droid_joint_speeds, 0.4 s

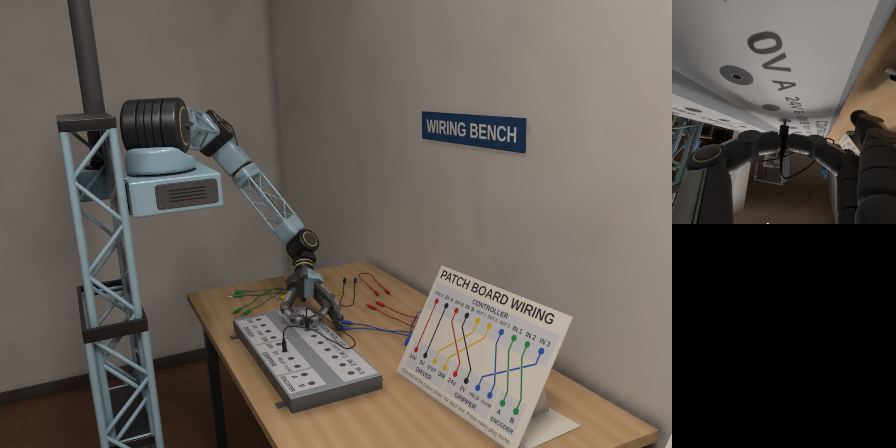R joints -66 93 -37 102 -150 -47 -145, 429 65 65, -28 -74 -61, 94 -33 -4, 5, tips 0 -16 159, 30 96 176, 0 13 161, -30 94 176. Torso joints 822. Base. Camera -149 -1488 765, 39 89 -24, 91 -41 -5

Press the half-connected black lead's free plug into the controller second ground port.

[0.01, 0.00, 0.00, 0.03, 0.00, 0.03, -0.02, 0.91, 0.000, -0.005, -0.001, 0.000, 0.048, -0.029, 0.000, 0.004, 0.000, 0.000, 0.050, -0.028, 0.000, 0.000, 0.000, 0.000]
